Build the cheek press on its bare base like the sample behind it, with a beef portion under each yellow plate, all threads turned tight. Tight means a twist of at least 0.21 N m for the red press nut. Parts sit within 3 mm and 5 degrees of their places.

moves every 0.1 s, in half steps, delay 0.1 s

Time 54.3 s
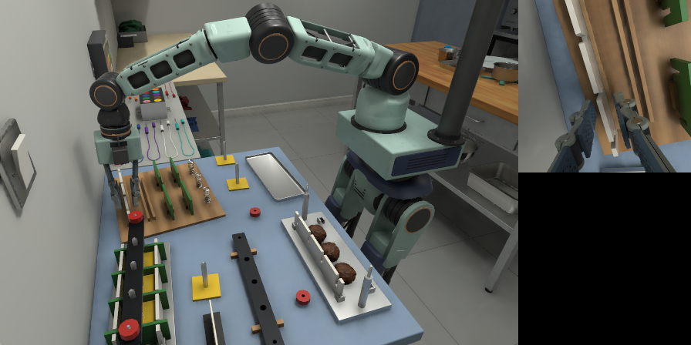C532 R417629426493600498591507541023e505532439

hold
hold
hold
hold
hold
R500486500
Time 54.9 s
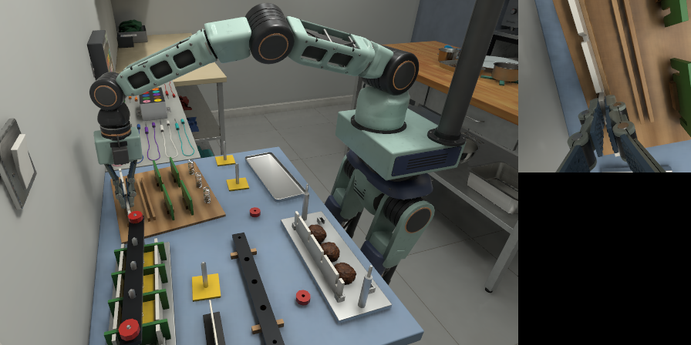C532 R417629426493600498591507541005e505532439

R500468500
R500446500
R506436499
R535440488
R567448477
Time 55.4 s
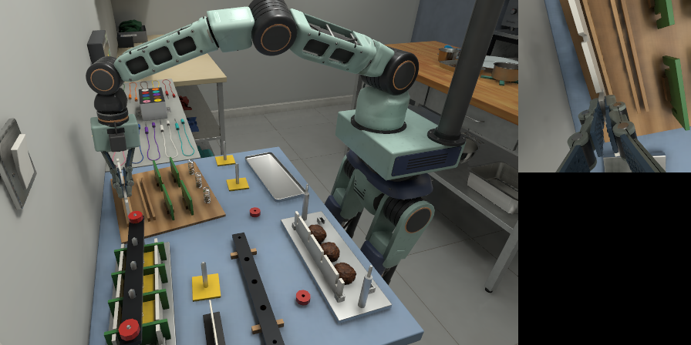C532 R417619426493600497591508541005e507527440

R588462471502502498500
R595472468e573428466
R599480467501502496500
R599484467501504496500
R599486467
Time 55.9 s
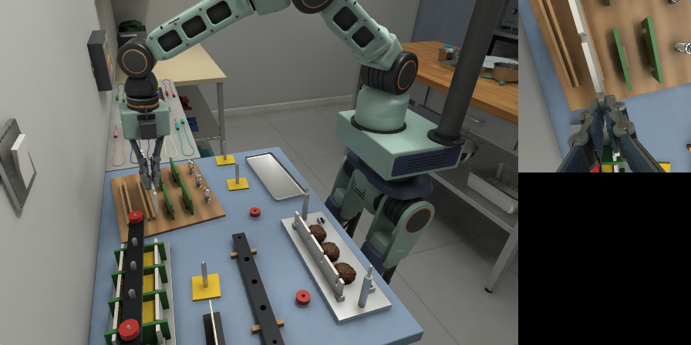C532 R443609417493600497591507540005e529502431

R602486465
R599484467503502496500
R599484467
R597484466501502496500
R597486466501504496500
